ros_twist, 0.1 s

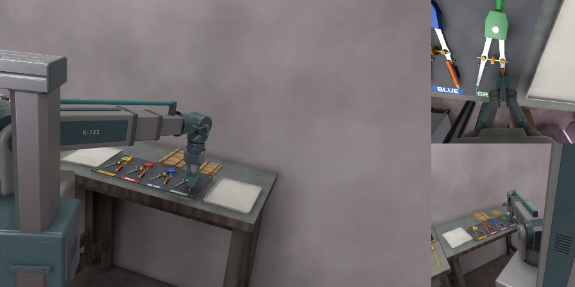R 436 -473 39, 0 0 -100, -24 -97 0, 0. Base. Camera -797 -334 607, 94 -16 -31, -12 -98 13

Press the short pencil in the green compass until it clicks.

twist: {linear: {x: 0.000, y: 0.000, z: -0.017}, angular: {x: 0.00, y: 0.00, z: 0.00}}
gripper: {position: 0.000}
cmd_vel: {linear: {x: 0.000, y: 0.000}, angular: {z: 0.00}}
